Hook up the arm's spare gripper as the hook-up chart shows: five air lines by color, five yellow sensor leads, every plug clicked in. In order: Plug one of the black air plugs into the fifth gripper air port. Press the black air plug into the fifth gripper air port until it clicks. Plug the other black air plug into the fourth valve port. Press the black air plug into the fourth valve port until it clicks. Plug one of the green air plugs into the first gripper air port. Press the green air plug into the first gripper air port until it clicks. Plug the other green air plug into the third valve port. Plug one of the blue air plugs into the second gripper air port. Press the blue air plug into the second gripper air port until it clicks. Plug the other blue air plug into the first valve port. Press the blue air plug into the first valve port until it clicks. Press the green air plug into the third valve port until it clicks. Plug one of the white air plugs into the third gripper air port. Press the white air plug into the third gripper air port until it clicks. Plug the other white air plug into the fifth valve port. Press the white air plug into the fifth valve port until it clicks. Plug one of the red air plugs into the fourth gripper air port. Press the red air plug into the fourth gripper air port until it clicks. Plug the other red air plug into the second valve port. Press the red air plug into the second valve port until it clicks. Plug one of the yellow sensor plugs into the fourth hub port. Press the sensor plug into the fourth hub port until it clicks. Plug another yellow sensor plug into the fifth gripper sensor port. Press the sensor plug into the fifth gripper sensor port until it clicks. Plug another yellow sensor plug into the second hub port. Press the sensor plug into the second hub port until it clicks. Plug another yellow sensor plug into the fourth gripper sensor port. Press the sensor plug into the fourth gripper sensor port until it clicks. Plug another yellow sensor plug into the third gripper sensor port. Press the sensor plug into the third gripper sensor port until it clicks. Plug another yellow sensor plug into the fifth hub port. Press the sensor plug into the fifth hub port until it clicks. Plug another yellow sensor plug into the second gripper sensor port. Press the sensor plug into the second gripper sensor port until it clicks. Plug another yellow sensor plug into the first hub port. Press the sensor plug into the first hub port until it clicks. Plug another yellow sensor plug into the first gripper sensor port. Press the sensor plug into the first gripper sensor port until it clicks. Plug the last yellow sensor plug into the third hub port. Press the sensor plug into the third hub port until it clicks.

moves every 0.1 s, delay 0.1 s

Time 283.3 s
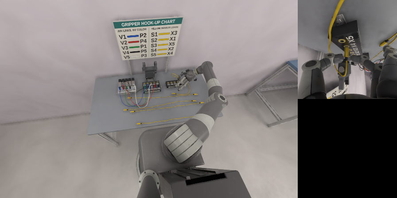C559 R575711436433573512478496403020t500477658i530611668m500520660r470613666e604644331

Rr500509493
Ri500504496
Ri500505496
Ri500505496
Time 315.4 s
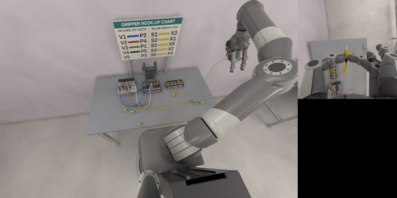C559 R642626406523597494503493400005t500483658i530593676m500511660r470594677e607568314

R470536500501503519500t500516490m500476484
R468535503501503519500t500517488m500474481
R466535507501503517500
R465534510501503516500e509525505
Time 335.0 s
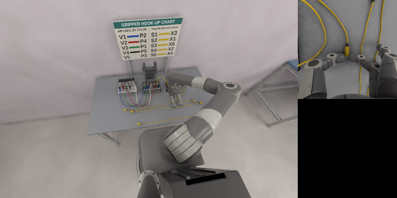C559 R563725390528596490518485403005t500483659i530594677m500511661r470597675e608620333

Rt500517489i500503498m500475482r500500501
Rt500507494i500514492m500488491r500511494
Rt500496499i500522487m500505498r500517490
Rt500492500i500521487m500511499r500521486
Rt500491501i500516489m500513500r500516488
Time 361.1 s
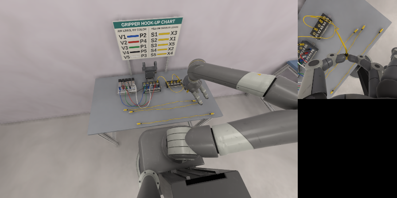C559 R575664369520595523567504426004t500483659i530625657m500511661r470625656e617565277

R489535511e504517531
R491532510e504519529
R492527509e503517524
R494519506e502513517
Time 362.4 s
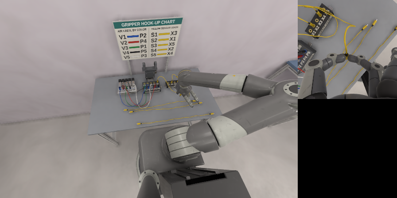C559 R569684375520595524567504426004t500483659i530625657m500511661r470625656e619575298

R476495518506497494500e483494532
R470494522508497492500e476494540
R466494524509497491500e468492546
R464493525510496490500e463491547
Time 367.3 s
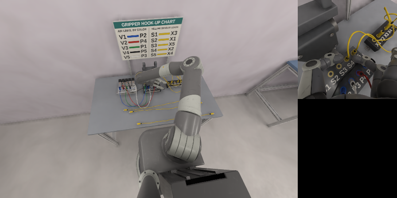C559 R515709432543573553580497440023t500477658i530625657m500524660r470625656e560603362

Rm500497500
hold
R501501500m500498500
hold
hold
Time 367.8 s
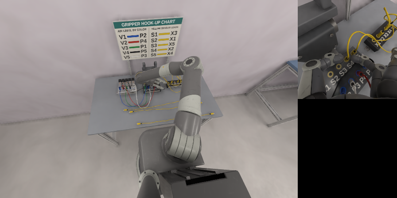C559 R515709432543573553580496440019t500477658i530625657m500520661r470625656e560603362

R501500500
hold
hold
R500500498t500505500m500494500
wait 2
Rt500504500m500494500
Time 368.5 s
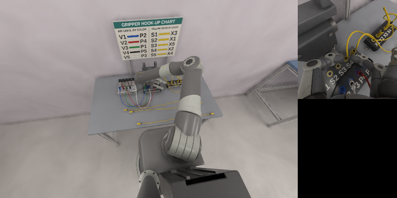C559 R515709432543573553580496440013t500480658i530625657m500516661r470625656e560603362

R500501499t500504500m500494500
Rt500499499m500498499r500500501
Rt500507496i500497503m500488493r500497503
Rt500514491i500495505m500478485r500493506
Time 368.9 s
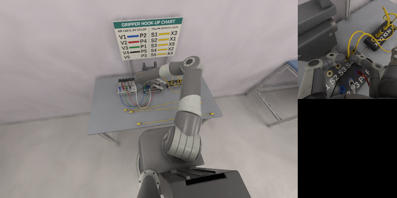C559 R515709431543573553580496440007t500482659i530625657m500513661r470625656e560603362

R500500500t500518489i500493506m500472481r500493506
Ri500492506r500492506
Ri500506495m500473481r500507494
Rr500508493
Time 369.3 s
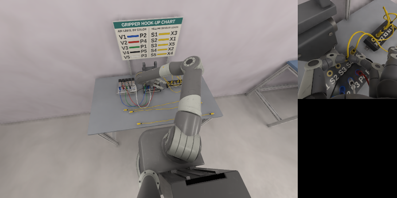C559 R515709431543573553580496440005t500483658i530618663m500512660r470618662e560603362

hold
hold
hold
Ri500502498
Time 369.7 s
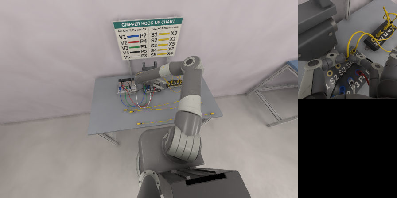C559 R515709431543573553580497440005t500483658i530625656m500511660r470626656e560603362

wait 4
R501501501
R500503501e502505500
R500505501
R500508501
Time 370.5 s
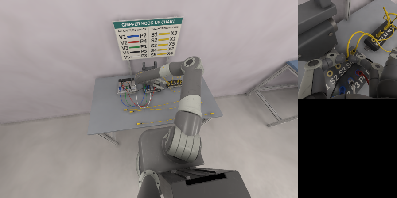C559 R515709432543573553580497440005t500483658i530625656m500512660r470626656e560603362

R500511501
R500513500499500500500
R501512500
R501510499
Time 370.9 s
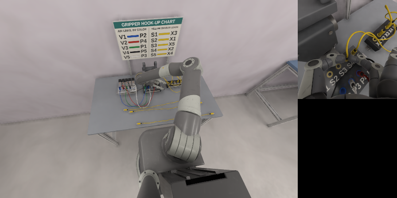C559 R515711432543573553580496440005t500483658i530625656m500512660r470626656e559605363

R501507500
R501503499
R501501499
R501499500
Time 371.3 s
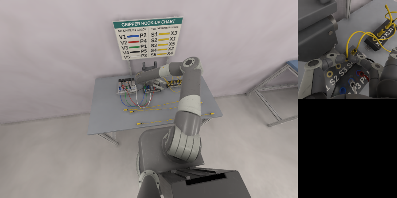C559 R515710432543573553580496440005t500483658i530625656m500512660r470626656e560604362

hold
hold
Rt500494500i500499500m500510500r500499501
Rt500490500m500514499
Rt500489500i500501499m500517499
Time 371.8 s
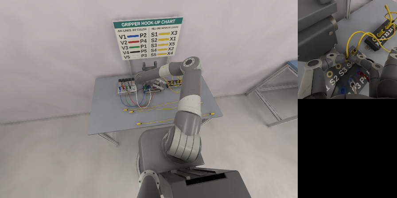C559 R515710432543573553580496440007t500482658i530624658m500513659r470626656e560604362

Rt500492500i500505496m500514500
Rt500498500i500505496m500510500
Rt500501500i500502498m500506501
R500499499t500502500
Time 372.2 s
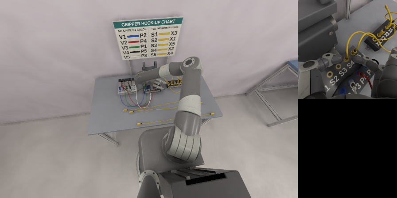C559 R515710432543573553580496440030t500473658i530626656m500527659r470625656e560604362

R499498498m500502502
R498497496i500502498m500501502
R496495494i500503497m500500502e500499500
R493490491m500499501
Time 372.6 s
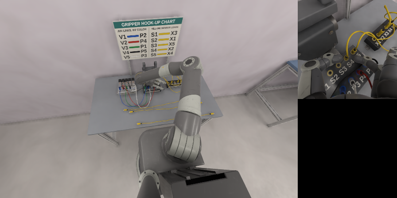C559 R514710431543573553580496440029t500475657i530622659m500528660r470625656e559603362

R490486487m500498500
R487480485m500496500
R486475484m500496499e493481498
R487469485e496477496
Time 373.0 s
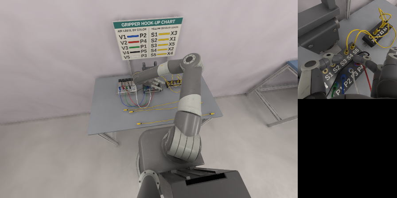C559 R509702425543573553580496440027t500475657i530622659m500525661r470625656e558598362

R489465486499501501500e497474494
R488466487497503503500m500499500e499474493
R487473486496504506500e501479493
R486482485494505508500e504486494
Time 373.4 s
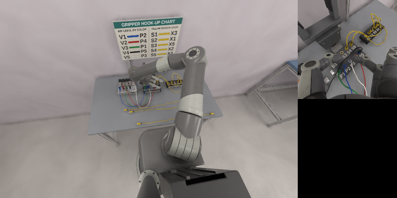C559 R505689419542575551579497439025t500475658i530622659m500523660r470625656e557587359

R484491482492507511500e506494496
R481497480491508513500e506499498
R480500479490508514500e509501498
R480501479490508514500e510505499
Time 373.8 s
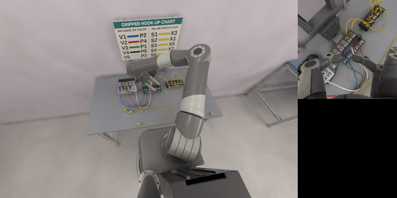C559 R496684410532587537572503431024t500475658i530622659m500523660r470625656e560583357

R481501479490508514500e512507499
R481502479490508514500e513509499
R481503479490508515500
R481502479490508515500
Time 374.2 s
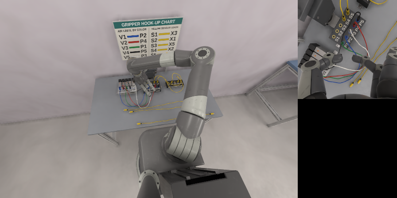C559 R488685401518596523563506423024t500475658i530622659m500523660r470625656e564586356

R481502478490508514500
R481502478490508514500e517516498
R481502479491508515500e519521498
R482503479491508515500e519521497
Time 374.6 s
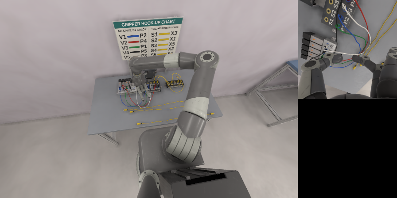C559 R479686391499600507551507414024t500475658i530622659m500523660r470625656e571591356

R482503478490508514500e517522497
R481503478490508514500e519524496
R481503479491508515500e519526495
R482503478491508515500e519529494
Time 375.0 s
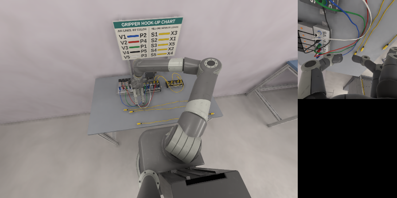C559 R470687381477597494538504408024t500475658i530622659m500523660r470625656e578600355

R482503478490508514500e517531494
R481505478490508514500e516533493
R482509479491507513500
R484515480493506512500
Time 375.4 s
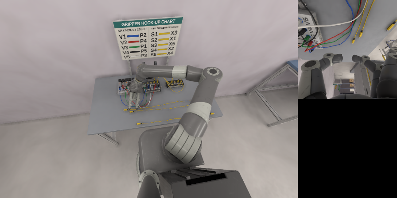C559 R461688371456589485526497403024t500475658i530622659m500523660r470625656e585612352

R485523482494506510500e508541492
R486530483495504509500
R487536485496504507500
R488536486496504506500e499537492
